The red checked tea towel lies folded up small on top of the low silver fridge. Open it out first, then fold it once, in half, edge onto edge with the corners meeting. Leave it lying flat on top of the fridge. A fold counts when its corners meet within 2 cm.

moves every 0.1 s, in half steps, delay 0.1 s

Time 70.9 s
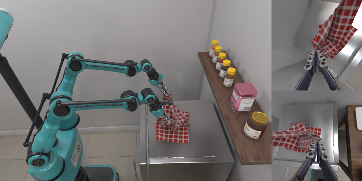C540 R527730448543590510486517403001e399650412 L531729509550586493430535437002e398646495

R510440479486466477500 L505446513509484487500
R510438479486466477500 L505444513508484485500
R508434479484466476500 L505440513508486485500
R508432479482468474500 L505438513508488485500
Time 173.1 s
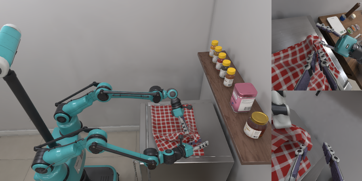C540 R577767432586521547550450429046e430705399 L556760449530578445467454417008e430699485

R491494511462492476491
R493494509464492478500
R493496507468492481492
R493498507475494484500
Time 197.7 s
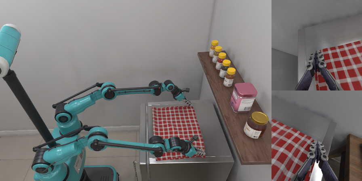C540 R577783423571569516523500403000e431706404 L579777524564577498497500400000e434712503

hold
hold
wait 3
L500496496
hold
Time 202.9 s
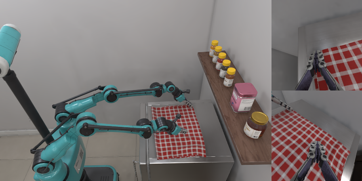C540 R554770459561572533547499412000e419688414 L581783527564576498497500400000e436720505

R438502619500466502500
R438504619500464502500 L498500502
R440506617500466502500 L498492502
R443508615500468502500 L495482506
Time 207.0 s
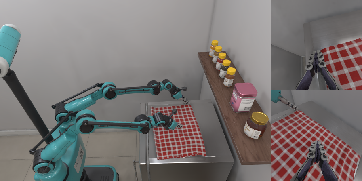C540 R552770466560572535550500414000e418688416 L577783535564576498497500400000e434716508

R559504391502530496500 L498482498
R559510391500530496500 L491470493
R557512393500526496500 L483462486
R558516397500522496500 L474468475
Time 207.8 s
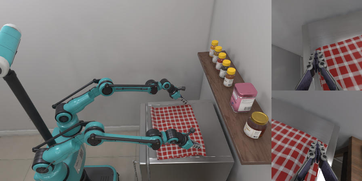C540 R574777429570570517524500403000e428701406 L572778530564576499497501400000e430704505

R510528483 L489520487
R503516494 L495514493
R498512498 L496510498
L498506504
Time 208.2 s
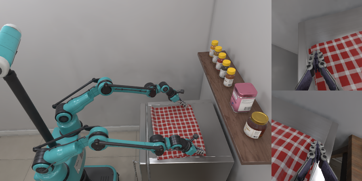C540 R577783425570570517524500403000e431707405 L570782527564576499497501400000e430702504

L499502508
L499500512
L499500514
L499500514
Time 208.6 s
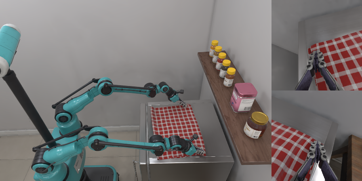C540 R577783425570569517523500403000e431708405 L570783528564577499497500400000e430703505

L499500512
hold
hold
hold
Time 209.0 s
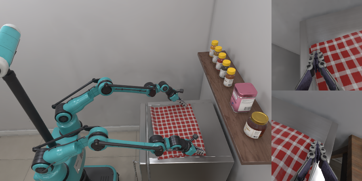C540 R577783425570569517523500403000e431708405 L570783530564577498497500400000e430704506

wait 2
L500492502
L498484502500498500520
R496492498 L496472502
R494476497500500502530 L494458499500500500540
R488458495 L492446499500500500538
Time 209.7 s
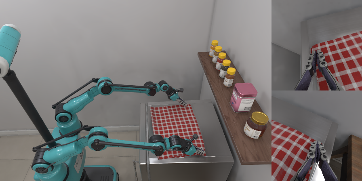C540 R577783425570569517523500403000e431707405 L569781530564577499498500400012e429702506

R480446494500500500540 L488442499
R476448494500500500540 L488456499
R478458496500500500527
R486474497 L498492498
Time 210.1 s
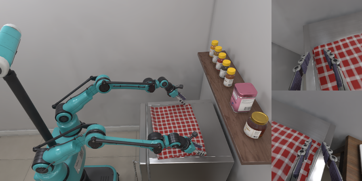C540 R575775424570569517523500403043e428701404 L568773530564577499498500400050e427697505

R492486497 L500496498
hold
hold
hold
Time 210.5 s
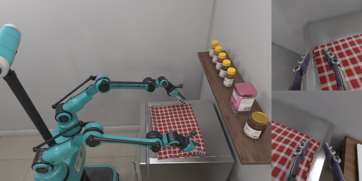C540 R573773424570570517523500403051e427698404 L568772530564577499498500400050e427697505

hold
hold
L496496500
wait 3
R477464492500500500514 L478462504500500500514
R455430486500500500524 L457428508500500500525
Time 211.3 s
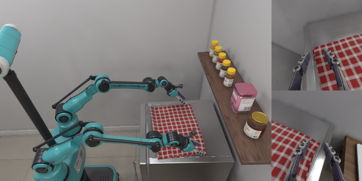C540 R573773424570570517523500403051e427698404 L568772530564577499498500400050e426697505

R434406478 L437404510
R426406475500500498524 L431404507500500500530
R424416471 L429416507
R423424468500500500504 L427426507500500500505
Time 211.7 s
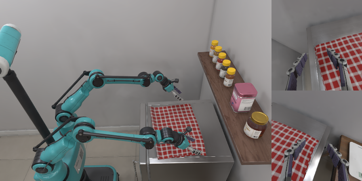C540 R563759421570569517523500403080e417683402 L559758532564577499498500400080e418684505

R417428466 L421430506
R411430463500500500503 L419432504500502500503
R409436461 L417436504
R408440459 L415442504
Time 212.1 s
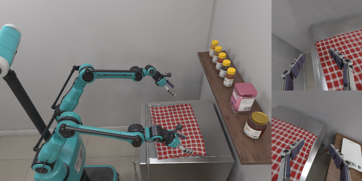C540 R549746415570569517523500403088e403670399 L545746533564577498498500400088e405672503

R408446459 L413448504
R406450457500500500503 L411452503
R402456454 L411458503
R406464457 L415466504500498500503
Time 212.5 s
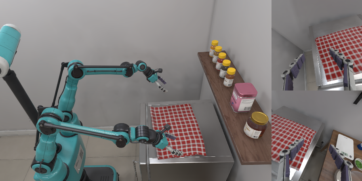C540 R532736408570569517523500403091e386660397 L530737534564577498497500400088e391662500

R435476470 L440478500
hold
hold
R502500500500500502500
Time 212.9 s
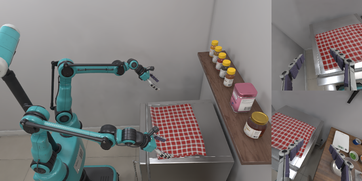C540 R520731402571569517523500403091e374655396 L518732535565576499498500400091e381657498

hold
hold
hold
hold
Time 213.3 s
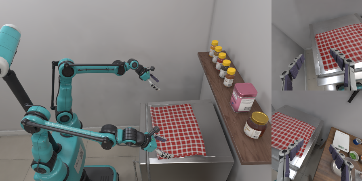C540 R520732402570570517523500403091e374655396 L519732535564577499498500400091e381657498

hold
hold
hold
hold
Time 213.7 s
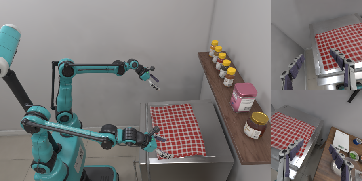C540 R520732402570570517523500403091e375655396 L519733535564577499498500400091e381658498

hold
hold
hold
hold
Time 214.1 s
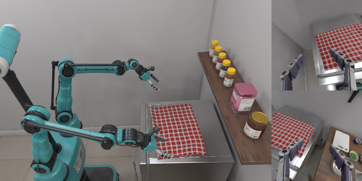C540 R520732402570570517523500403091e374655396 L519733535564577499498500400091e381658498

hold
hold
hold
hold
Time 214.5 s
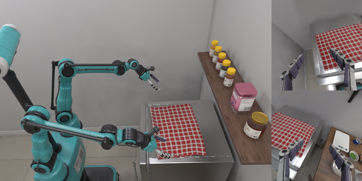C540 R520732402570570517523500403091e374655396 L519733535564577499498500400091e381658498

done
